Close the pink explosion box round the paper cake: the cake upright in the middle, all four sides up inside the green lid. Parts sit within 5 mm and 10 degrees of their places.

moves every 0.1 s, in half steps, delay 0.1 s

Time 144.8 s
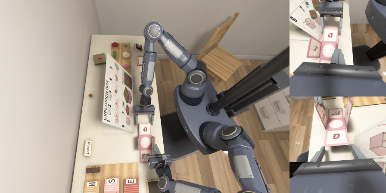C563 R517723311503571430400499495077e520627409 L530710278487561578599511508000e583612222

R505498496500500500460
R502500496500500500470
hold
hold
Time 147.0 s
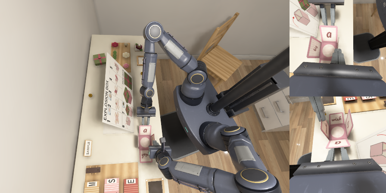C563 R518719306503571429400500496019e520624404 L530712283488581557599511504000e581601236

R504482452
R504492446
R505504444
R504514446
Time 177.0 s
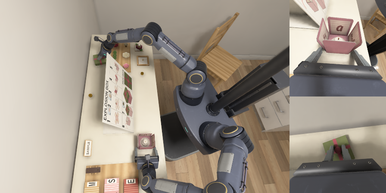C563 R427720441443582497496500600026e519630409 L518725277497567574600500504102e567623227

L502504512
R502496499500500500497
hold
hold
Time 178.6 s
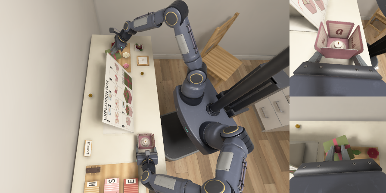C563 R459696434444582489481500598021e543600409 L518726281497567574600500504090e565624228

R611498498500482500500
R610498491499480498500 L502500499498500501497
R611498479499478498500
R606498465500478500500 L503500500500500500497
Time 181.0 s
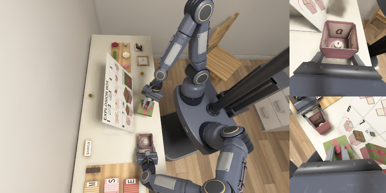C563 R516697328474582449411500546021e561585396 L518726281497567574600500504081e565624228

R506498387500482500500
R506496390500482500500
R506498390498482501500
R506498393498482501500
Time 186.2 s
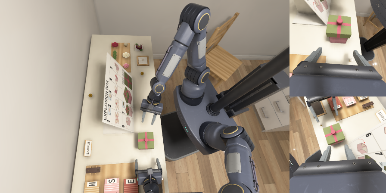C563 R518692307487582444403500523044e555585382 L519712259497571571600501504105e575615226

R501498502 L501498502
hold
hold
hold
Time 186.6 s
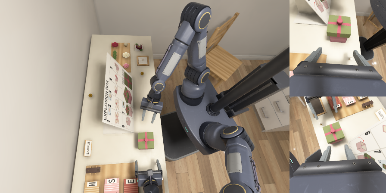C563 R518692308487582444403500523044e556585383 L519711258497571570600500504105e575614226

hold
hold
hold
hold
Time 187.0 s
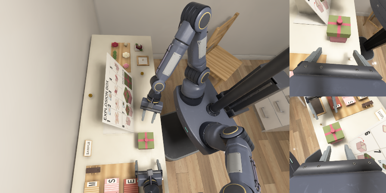C563 R518692308487582444403500523044e556585383 L519711258497571570600500504105e575614226

hold
hold
hold
hold
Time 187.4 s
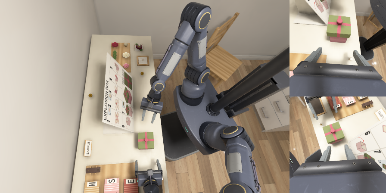C563 R518692308487582444403500523044e556585383 L519711258497571570600500504105e575614226

done
